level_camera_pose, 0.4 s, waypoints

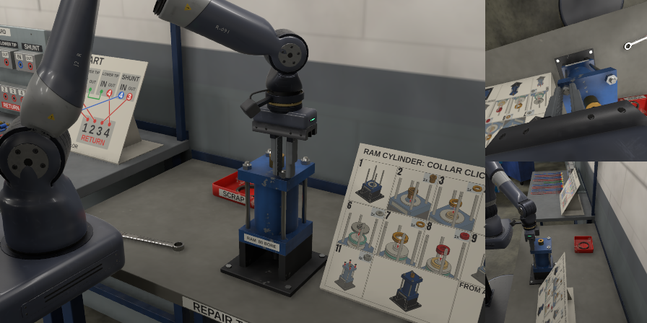R 72 418 1032, 0 100 0, -84 0 53, 16. Base. Camera 665, -1 36 93, 100 2 0
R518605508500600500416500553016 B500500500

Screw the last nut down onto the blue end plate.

R518605508500600500486500599012
